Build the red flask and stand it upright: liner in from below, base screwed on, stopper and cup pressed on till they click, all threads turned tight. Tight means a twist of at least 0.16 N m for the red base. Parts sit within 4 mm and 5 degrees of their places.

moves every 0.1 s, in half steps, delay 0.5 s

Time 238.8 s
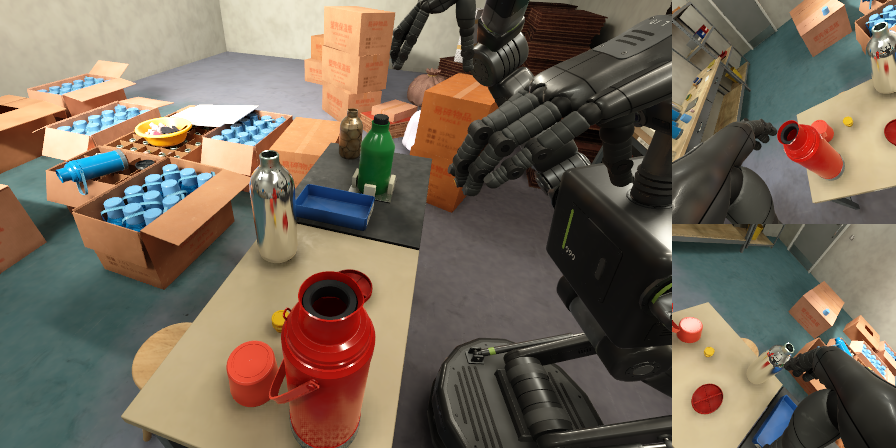C538 R543532398500600500400500503096t515488623i521606624m504606625r487607622l472604602e593537449 L550540317500600500600500497096t516533611i521376613m504376613r487378613l471386595e595547265

R494534511500528500500t500511501i500489501m500488500r500488500l500491504e512496515 L499508504489518519500i500506505r500506505e521504476
R490550511500540500500t500513500i500488500m500488500r500488500l501491504e514494514 L497516503484526526500t500496503i500505503m500505504r500504503e518518468
R484564509500546500500t500512500i500489500m500488500r500488500l501492503e504500508 L494524504481532531500t500497503i500503503m500504503
R480572508500550500500t500512500i500489500m500488500r500488500l500491502e497502501 L489534502480532533500t500497502
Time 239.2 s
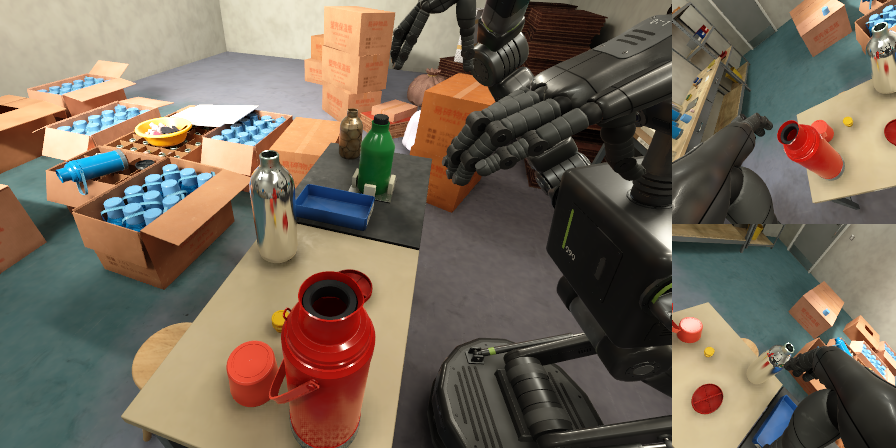C538 R543532398500600500400500503096t515488623i521606624m504606625r487607622l472604602e593537449 L550540317500600500600500497096t516536607i521370607m504369609r487370605l470377586e595547265

R477580505500550500500t500513500i500489500m500488500r500488500l500488501e494502492 L484544503479532535500t500497501i500502501
R475584498502550501500t500513500i500489500m500488500r500488500l500486501e486506485 L480550502480534533500t500501498i500501500
R474592495502550501500t500511500i500488500m500488500r500488500l500487500e484504473 L477558500478534533500t500501499e505570455
R472596490500550500500t500509500i500489500m500489500r500490500l500495500e478504465 L475566500479534535500t499500500
